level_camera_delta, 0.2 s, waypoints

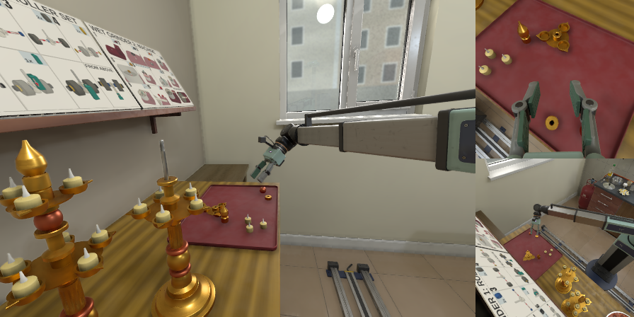R 64 292 823, -67 67 -32, -43 0 91, 43. Camera 403, -1 25 97, 100 6 0

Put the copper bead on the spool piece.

R522527558500500500500
